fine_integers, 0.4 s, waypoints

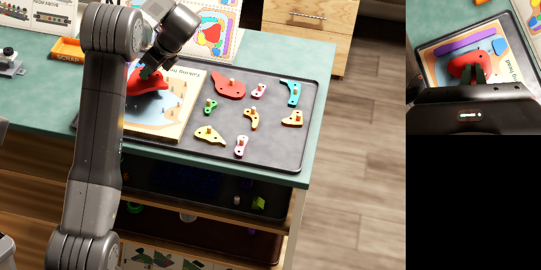R 601 308 90, -5 51 -86, 100 10 0, 11. Base. Camera -416 -621 1168, 59 43 -69, 60 -80 2
60119,30799,8993,-18183,-20012,-4955,1057,0,0,0

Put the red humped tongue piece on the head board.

60009,31111,8230,-17891,-20194,-4968,47,-15,2,-1
